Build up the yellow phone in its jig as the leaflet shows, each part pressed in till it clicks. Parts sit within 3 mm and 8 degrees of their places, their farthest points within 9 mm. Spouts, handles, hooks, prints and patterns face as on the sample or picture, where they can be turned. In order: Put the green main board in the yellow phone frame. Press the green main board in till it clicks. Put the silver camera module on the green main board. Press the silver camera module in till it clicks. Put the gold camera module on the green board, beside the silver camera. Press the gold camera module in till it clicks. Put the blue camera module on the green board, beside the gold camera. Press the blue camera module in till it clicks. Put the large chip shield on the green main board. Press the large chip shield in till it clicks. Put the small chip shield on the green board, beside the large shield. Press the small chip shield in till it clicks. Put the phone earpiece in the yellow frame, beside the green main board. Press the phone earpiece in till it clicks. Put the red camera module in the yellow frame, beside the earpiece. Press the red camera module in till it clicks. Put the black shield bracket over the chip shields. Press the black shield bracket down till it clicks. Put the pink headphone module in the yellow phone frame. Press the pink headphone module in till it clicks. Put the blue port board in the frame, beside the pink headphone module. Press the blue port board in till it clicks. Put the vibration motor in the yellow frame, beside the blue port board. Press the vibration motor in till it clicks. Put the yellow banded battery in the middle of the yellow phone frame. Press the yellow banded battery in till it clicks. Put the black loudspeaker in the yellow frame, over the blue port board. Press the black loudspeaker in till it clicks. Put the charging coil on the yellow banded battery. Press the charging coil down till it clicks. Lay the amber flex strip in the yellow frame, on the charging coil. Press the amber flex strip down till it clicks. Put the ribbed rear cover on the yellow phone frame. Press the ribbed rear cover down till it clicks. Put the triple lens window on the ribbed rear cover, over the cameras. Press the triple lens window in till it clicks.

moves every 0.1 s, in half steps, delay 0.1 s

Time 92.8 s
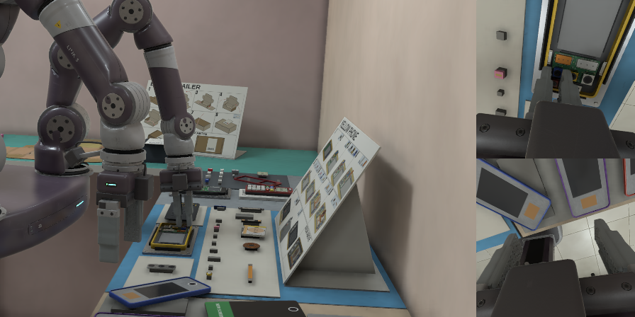C511 R457587491500600500482500402094e409482506 L473611607511599489401511501013e439491610

L496492509506488507500
L494492519510476513500
L495496524513468516500
L495498524513464516500
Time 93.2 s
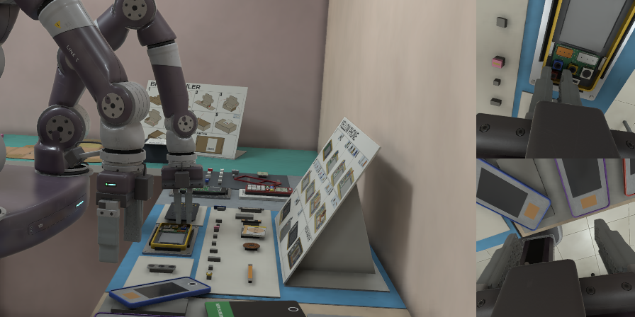C511 R457587491500600500482500402094e409482506 L472610610505600495401505490013e441489610

L496498516507446509500
L496498505503428503500
L497498501500418500500
L498498499500414500500
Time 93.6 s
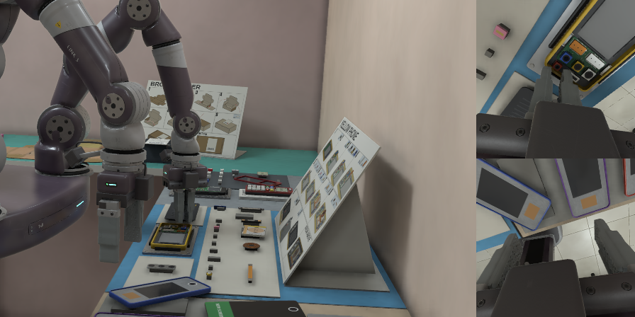C511 R457587491500600500482500402094e409482506 L472610612500600500414500449013e444489609

L498498499500414500500
L498498499500416500500
L497500501500416500500
L497500501500420500500
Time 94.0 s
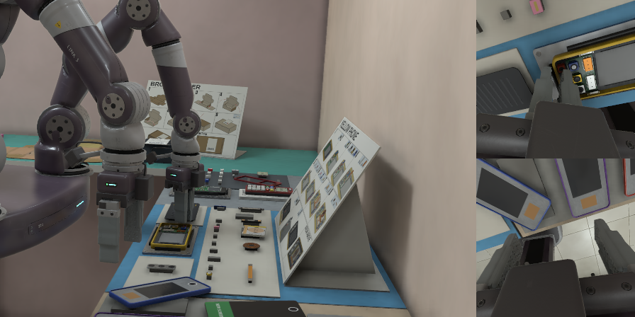C511 R457587491500600500482500402094e409482506 L472610612500600500460500408013e443489609

L497502501500438500500
L498506499500462500500
L498508499500482500500
L498506499
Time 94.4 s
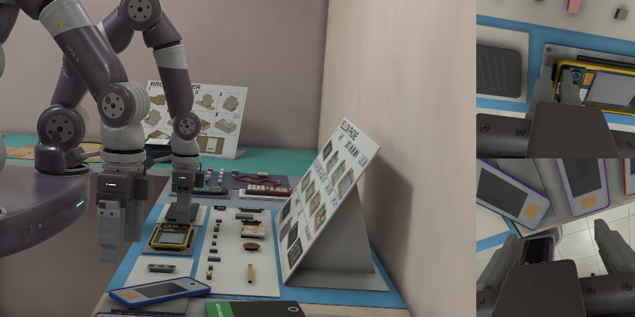C511 R457587491500600500482500402094e409482506 L472611612499600500498500400013e444490609

L497506501
L497506501
L498508499
L500510500
